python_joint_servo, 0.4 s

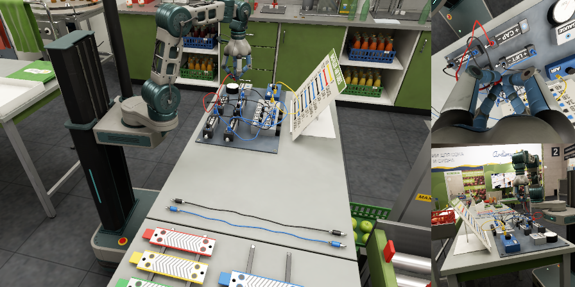R joints 31 -78 10 89 0 81 32, 453 183 1061, 0 0 -100, 97 25 0, 11, tips 0 -20 156, 11 0 151, 0 10 152, -16 0 154. Torso joints 567. Base. Camera 572 -1043 1584, -14 80 -59, 99 17 -1
arm.servo_j([0.546, -1.368, 0.172, 1.554, 0.008, 1.418, 0.559])
arm.gripper.move(0.011)
arm.move_thumb(0.000, -0.020, 0.156)
arm.move_index(0.011, 0.000, 0.151)
arm.move_middle(0.000, 0.010, 0.152)
arm.move_ring(-0.016, 0.000, 0.154)
torso.move(0.567)
base.move(0.000, 0.000, 0.000)

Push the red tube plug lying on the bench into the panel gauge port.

arm.servo_j([0.043, -1.025, 0.241, 1.507, 0.666, 1.474, -0.416])
arm.gripper.move(0.000)
arm.move_thumb(0.000, -0.010, 0.151)
arm.move_index(0.005, 0.000, 0.149)
arm.move_middle(0.000, 0.005, 0.149)
arm.move_ring(-0.004, 0.000, 0.148)
